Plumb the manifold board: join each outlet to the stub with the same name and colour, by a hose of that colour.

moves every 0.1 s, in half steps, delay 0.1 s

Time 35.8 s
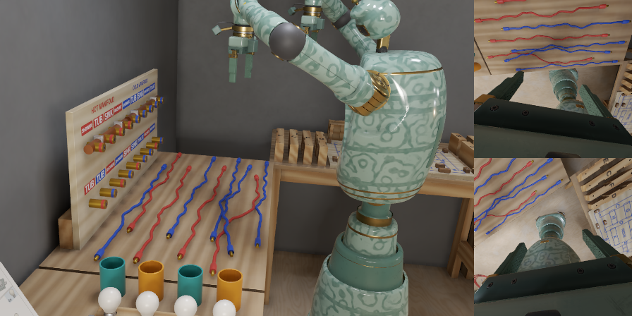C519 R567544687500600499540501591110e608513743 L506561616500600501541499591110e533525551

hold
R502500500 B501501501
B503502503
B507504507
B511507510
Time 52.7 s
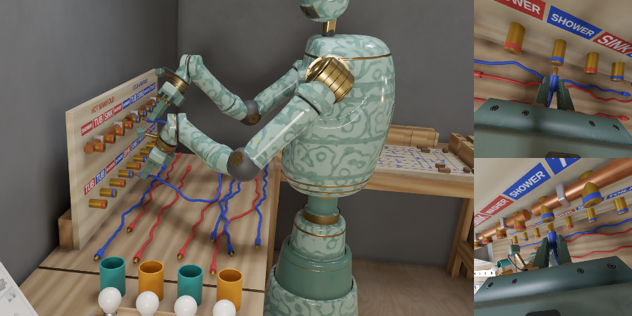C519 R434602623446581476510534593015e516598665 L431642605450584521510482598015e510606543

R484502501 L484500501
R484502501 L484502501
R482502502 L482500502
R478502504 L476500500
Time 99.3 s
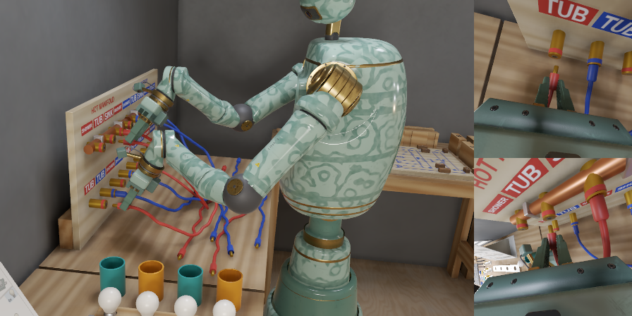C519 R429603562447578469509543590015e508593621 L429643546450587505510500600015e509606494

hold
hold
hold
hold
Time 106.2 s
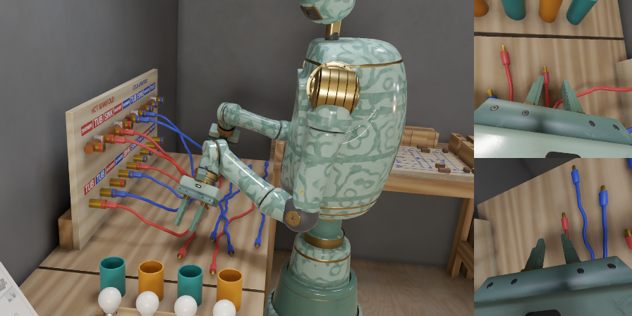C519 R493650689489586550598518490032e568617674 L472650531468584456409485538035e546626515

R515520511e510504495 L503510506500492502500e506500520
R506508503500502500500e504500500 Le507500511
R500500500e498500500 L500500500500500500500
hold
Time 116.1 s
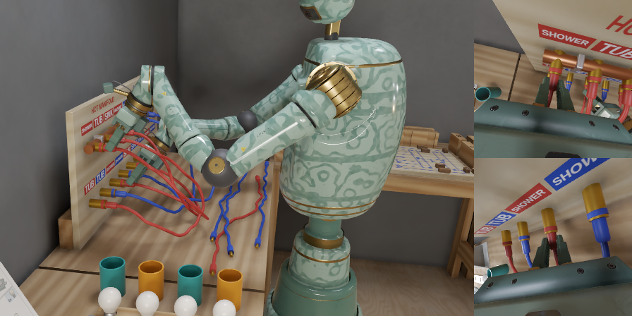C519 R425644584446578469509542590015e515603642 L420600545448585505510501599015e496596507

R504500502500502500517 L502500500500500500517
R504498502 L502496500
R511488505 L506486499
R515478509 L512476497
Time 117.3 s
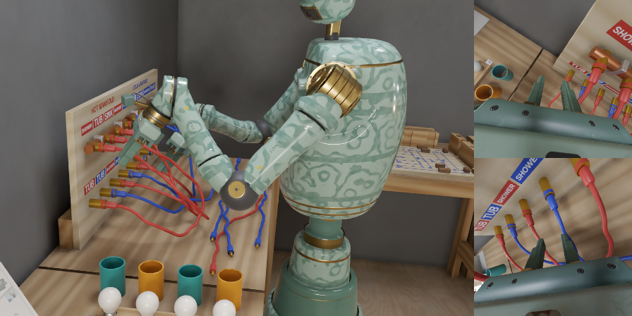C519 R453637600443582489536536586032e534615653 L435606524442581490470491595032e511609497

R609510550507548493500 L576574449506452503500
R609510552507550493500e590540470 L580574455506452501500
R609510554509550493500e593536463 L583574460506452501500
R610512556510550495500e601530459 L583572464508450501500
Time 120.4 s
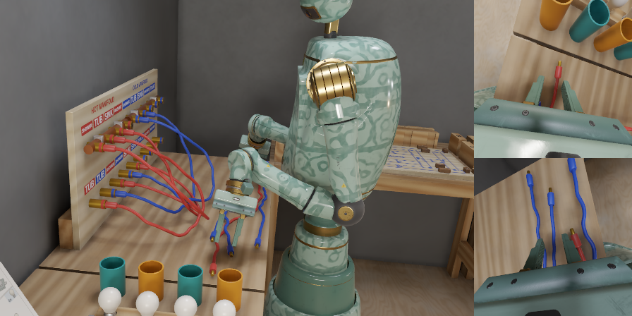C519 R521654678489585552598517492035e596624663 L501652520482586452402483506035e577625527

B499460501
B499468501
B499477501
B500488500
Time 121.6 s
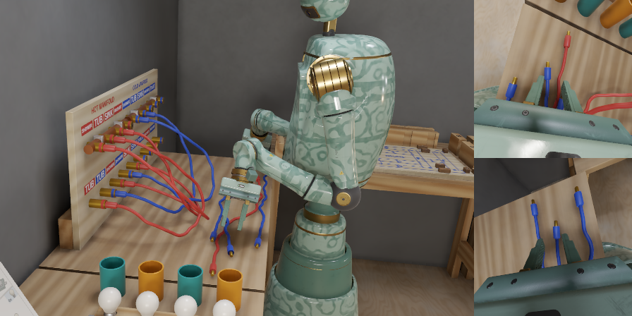C519 R523654698489585552598518492035e599624683 L504652539482586452402483506035e580625547

R501522510498498482500 L503522494498498482500
R499536516498498476500 L503536488498498478500
R498544520498496476500 L503546484496498478500
R500542518499498484500 L501544484497498486500
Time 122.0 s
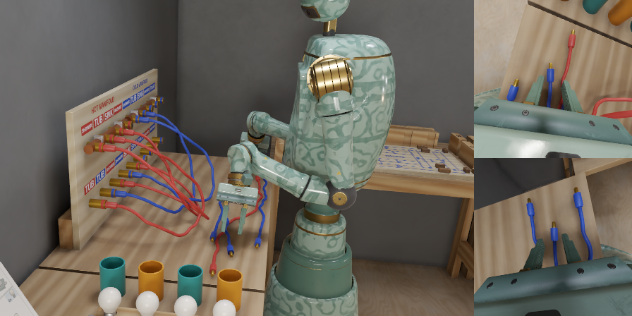C519 R524658700497586551600507494035e595625681 L504657538492587451400493505035e578626550

R499534516e494500527 L501536488499498494500e492498479
R501526512 L501526490
R501520508 L499518494
L500510496
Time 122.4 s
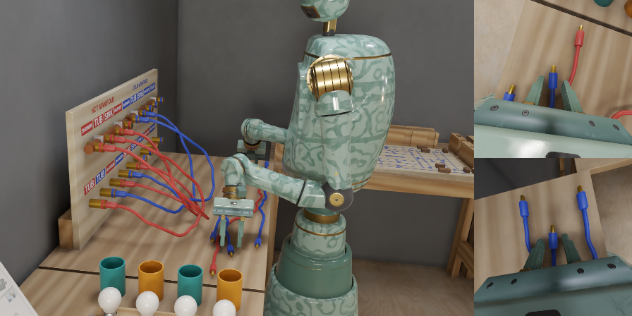C519 R524666704503586550600500494035e593625686 L504665535498586450400500504035e576626546

R500504500 L500504498
hold
hold
R500500500500498500465 L500498500500500500465
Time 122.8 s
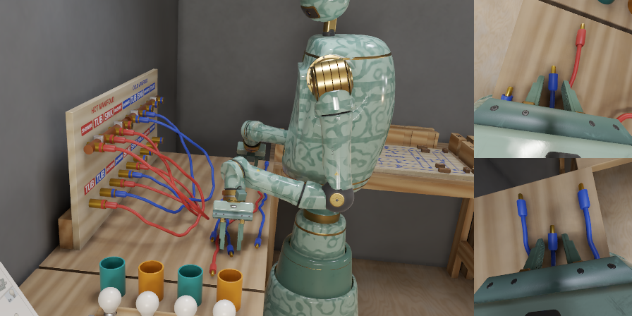C519 R524667704503586550600500494035e593625686 L504666534498587450400500504035e576626545

hold
hold
hold
hold
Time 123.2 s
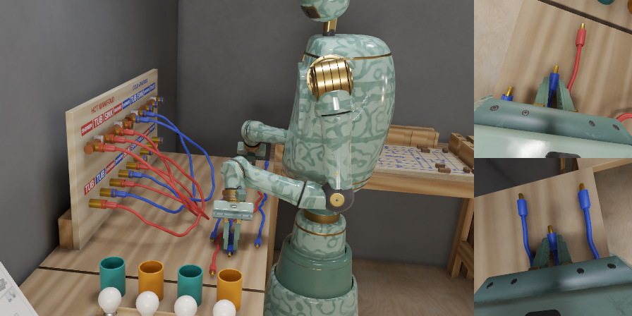C519 R523668704503586550600500495015e593625686 L504666534498587450400500504015e576626545

hold
R500490500498500504500 L500490502500500504500
R498476496499500510500 L499478506501502510500
R491458493502494518500 L495462512502502518500
R479444488504488522500e512494521 L490446523502504522500e516498499
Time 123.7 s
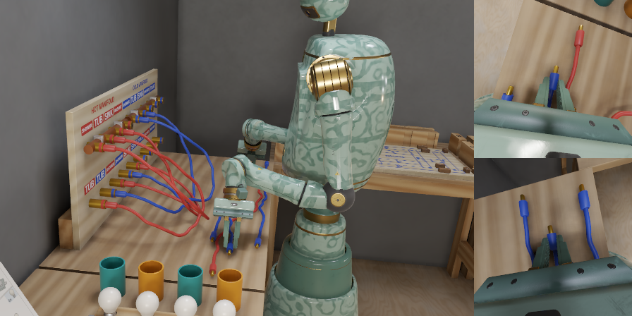C519 R523665704500587550600503495015e595625686 L504664535495587450400497504015e577625545

R458430484506476520500e490498525 L482434546502512522500e505500508
R438422478507466513500e466504523 L474430567502522520500e493504515
R419418471509456507500e437508516 L464430586501532516500e480506520
R407418468510450503500e417510510 L459430598501542514500e466508521
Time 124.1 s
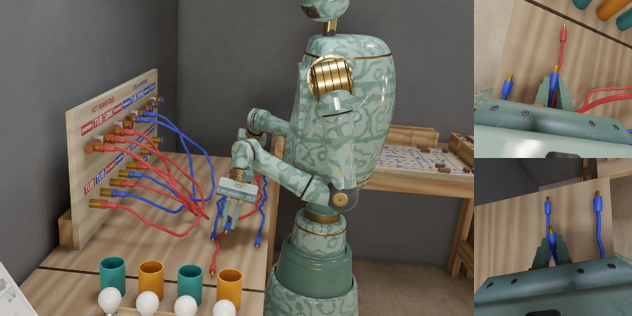C519 R513650700478583551597517516015e589625691 L500649546475585454403480515015e577626548

R403416467512448501500e406506507 L457428606499546514500e458508520
R403416467510448501500e400500507 L458428608499548514500e452506520
R403414467510450501500e398494505 L458428608501550514500e444504521
R405416467510450501500e396486505 L455430606501550514500e438504524
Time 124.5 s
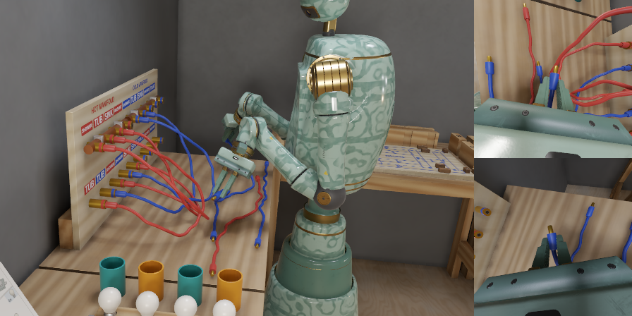C519 R492632693459579545584514552015e569625692 L491634568453581466416471546015e567627553

R404414465510448501500e394478508 L451430603501550514500e428500527
R404414465510448501500e396470509 L443428600499550514500e418494526
R407414466510450501500e396462507 L434428594499550514500e407488520
R411412466510452501500e400454507 L428428591501550514500e401480515
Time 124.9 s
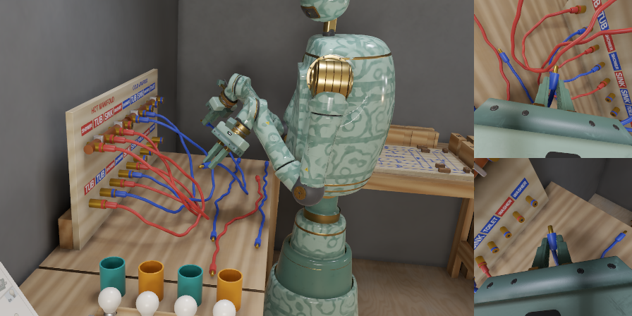C519 R474616687446577534563510577015e552621693 L482621587437576483438464570015e555627558

R419410467508460501500e405450493 L424428587501550514500e396472509
R431412468504472502500e414450478 L424426587501550514500e394462506
R449424474502484502500 L425426585501542512500e397456513
R468440483 L425428585501534510500
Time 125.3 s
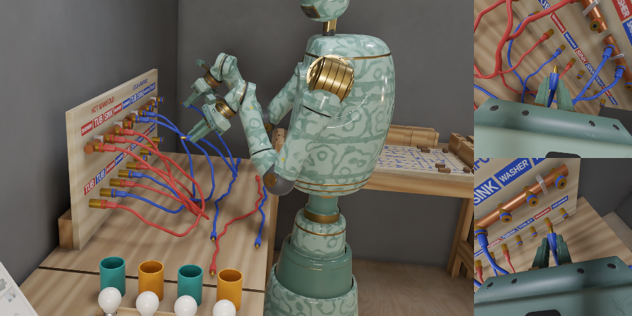C519 R455596679437575520537506593015e528609689 L465604608428569510474459587015e529619563

R485464491500498502500 L428436589503522506500
R496484496 L434446590502512504500
R500496500500500500500 L447462583
L462474568e461456536
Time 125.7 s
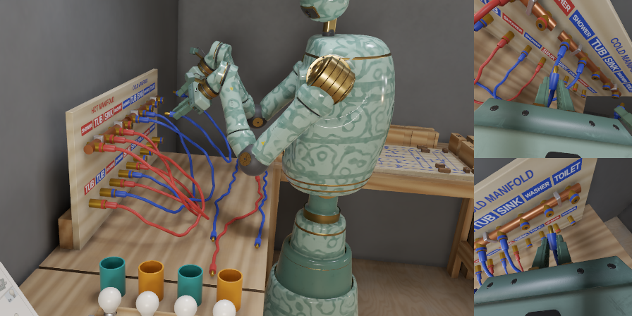C519 R451590677436575520535506593015e524607686 L451592627427566520487459590015e514607574

L476486542
L488494521
R502500500
hold
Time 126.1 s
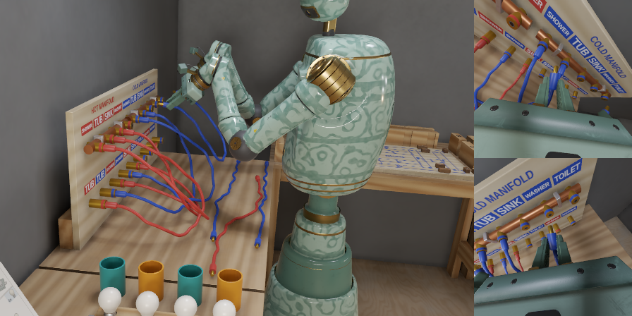C519 R451589677437575519535506593015e524607686 L447589635427565521488458590015e511603577

L500498500
hold
hold
hold
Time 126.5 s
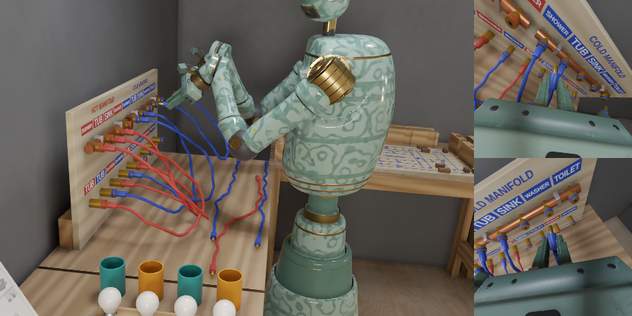C519 R451590677437575519535506593015e525607686 L446589635427565521488458590015e511603577

hold
hold
B500497500
B500489500
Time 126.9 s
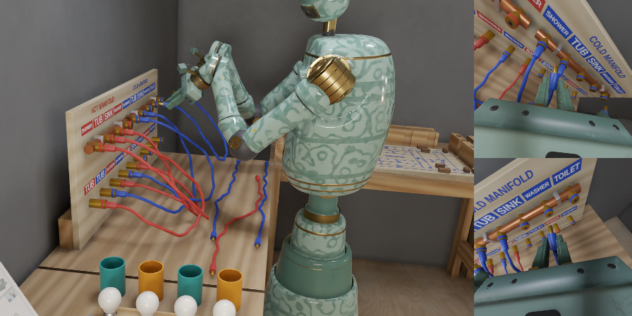C519 R451590677437575519535506593015e525607686 L446589635427565521488458590015e511603577

B500476500
B500464500
B500456500
B500455500
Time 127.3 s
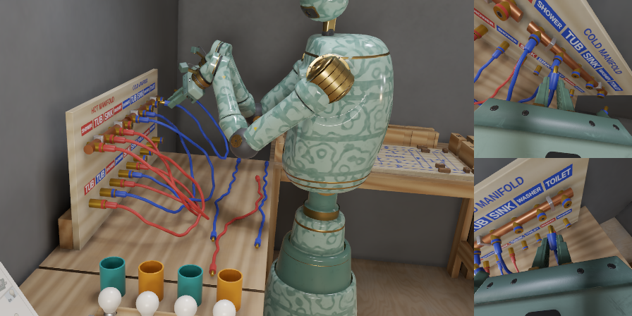C519 R453590688437575520535505593015e526607700 L448589646427565521488458590015e512603590

B500458500
B500467500
B500479500
B500491500
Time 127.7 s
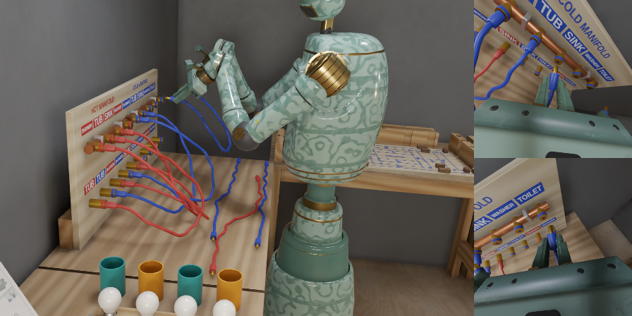C519 R454590704437575519535506593015e527607712 L449589662427566520488458590015e514603603

hold
hold
hold
hold
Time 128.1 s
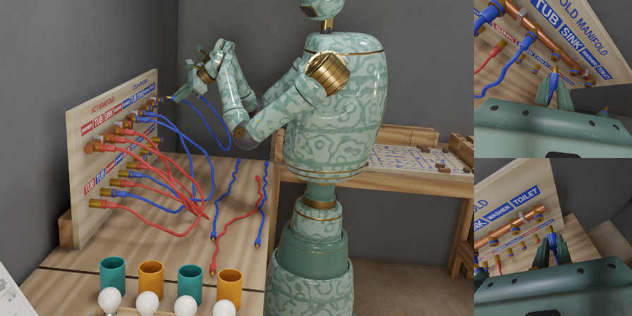C519 R454590705437575520535505593015e527607714 L449589663427565521488458590015e514603605

hold
hold
hold
hold
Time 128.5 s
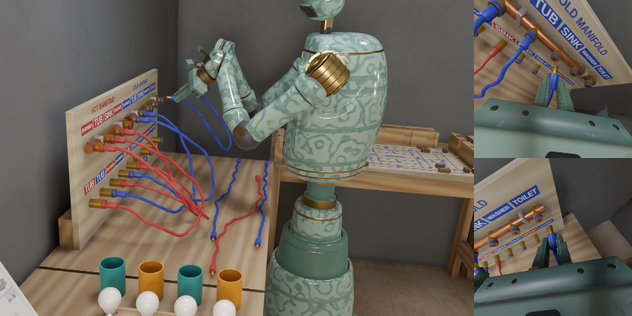C519 R454590705437575519535506593015e527607714 L449589663427565521488458590015e514603605

hold
R496514498 L501502506500506498500
R491534495500498498500 L499506514499514494500
R483564491500494496500 L496510526501524490500
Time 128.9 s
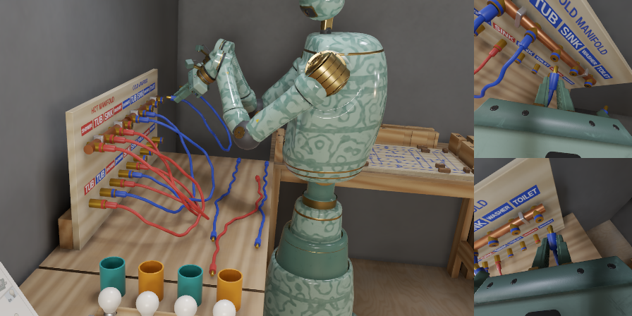C519 R454592705437575520535505593015e529607717 L449589664429566523490458590015e513602605

R479588488499490494500 L495512539501532486500
R477608488499486490500e528506560 L494514545501532486500
R479620488501482486500e525504550 L494514547501526488500
R483624493501478484500e524502540 L492518547501518492500
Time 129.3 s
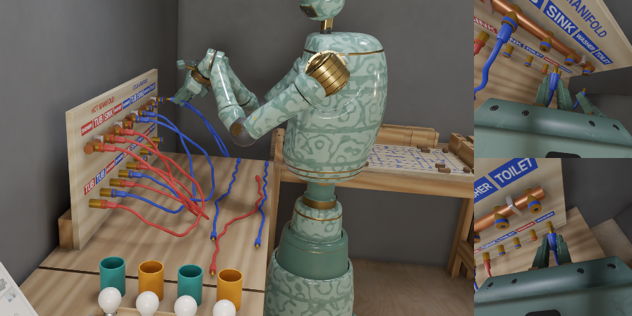C519 R449611703440579516529503596015e534608728 L448592672441572536505458591015e510598605

R486620499501478484500e521502532 L492518545
R488606503499480486500 L490522539
R488590503499482488500 L485524532
R486566499499488492500 L482522520
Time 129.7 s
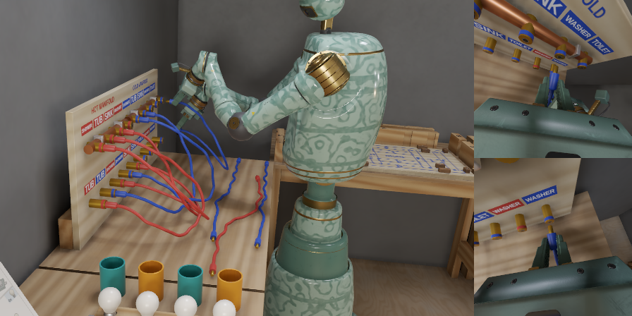C519 R446635704447585508515500599015e537608733 L446597681445574540509458590015e509596608

R488544495499494494500 L483518510
R493524493 L490512505
R497510494 L496504502500502500500
R500502498 L500500500
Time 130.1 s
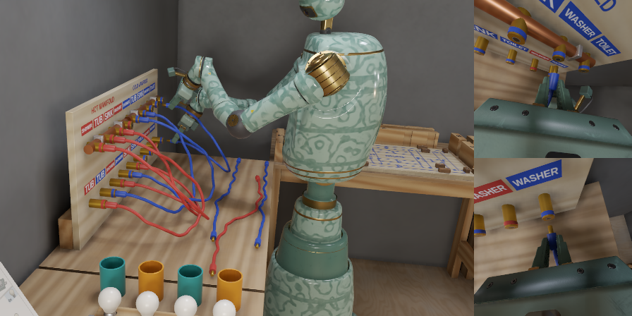C519 R444644703450587505511500599015e536608732 L443600684445574540509458590015e508595609

hold
hold
R498498500 L500498500
R496498502500500502500 L496496502
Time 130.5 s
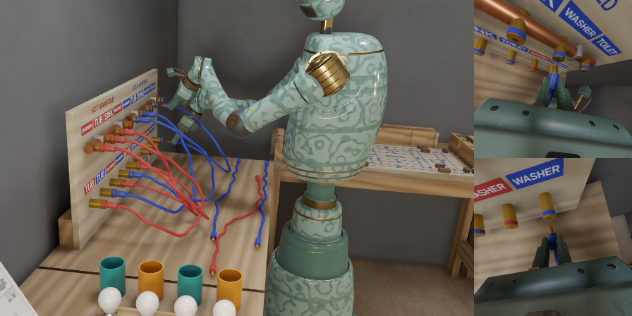C519 R444644703450587505511500599015e536608732 L443601684446574540509458590015e508595609

R494498503 L492494503500500498500
R492498503502498502500 L490494503500500496500
R488498501 L488498501
R484500501500500502500 L484500501
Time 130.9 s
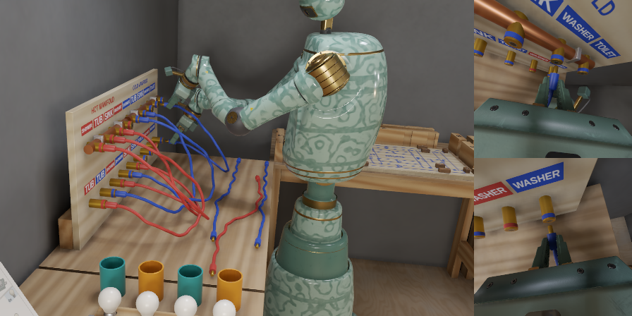C519 R442644703449586505510500600015e535608732 L441600684447575540509458590015e507593610

R484502501 L484502501
R484502503 L484502501
R480502502 L482500502
R476502502 L476500502
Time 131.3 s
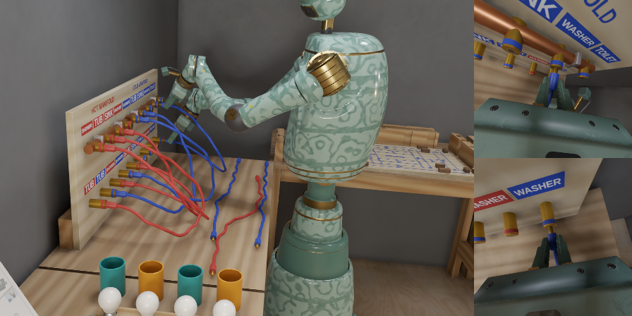C519 R440644704448586505510500600015e533607731 L438600685447575540509458590015e506591610

R472504503 L472500503
R468504505 L470500503
R464504505 L464502501
R459506508 L460502502
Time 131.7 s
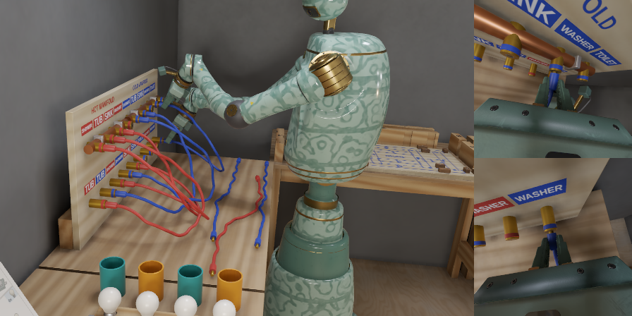C519 R438644704450586505510500600015e531605729 L436600685449576540509458590015e505588611

R459506508 L462504501
L470504501
R478506506 L480502502
R490506503 L492502501
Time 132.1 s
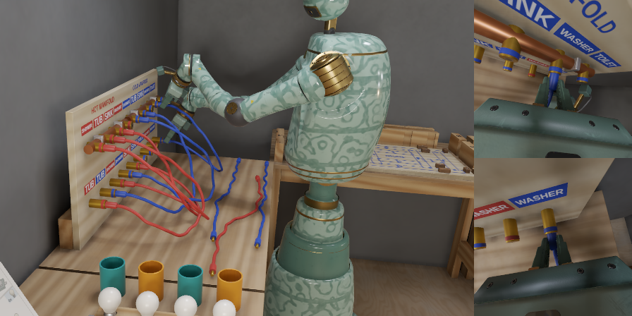C519 R437644704451587505510500600015e529604728 L435600685449576540509458590015e504587612

R498504500 L500502500
R504504500 L504500500
R504504498 L504500500
R504504498 L502500500500500502500
